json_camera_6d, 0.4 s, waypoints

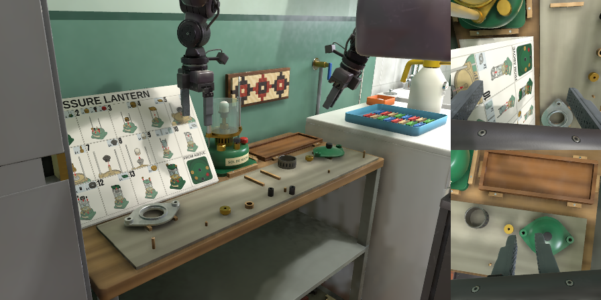R 327 -146 1138, -34 77 54, 60 -26 76, 23. L -76 -90 954, 0 94 33, 54 28 -79, 110. Base. Camera 433, 0 -94 -33
{"right": {"position": [0.327, -0.146, 1.138], "rotation": [-0.725, -0.579, 0.373, 0.599, -0.264, 0.756], "gripper": 0.023}, "left": {"position": [-0.076, -0.090, 0.954], "rotation": [0.840, -0.182, 0.511, 0.543, 0.279, -0.792], "gripper": 0.110}, "base": [0.000, 0.000, 0.000]}

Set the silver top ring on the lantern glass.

{"right": {"position": [0.326, -0.146, 1.138], "rotation": [-0.725, -0.579, 0.372, 0.599, -0.264, 0.756], "gripper": 0.023}, "left": {"position": [-0.136, 0.006, 0.854], "rotation": [0.873, -0.162, 0.460, 0.488, 0.286, -0.825], "gripper": 0.110}, "base": [0.000, 0.000, 0.000]}
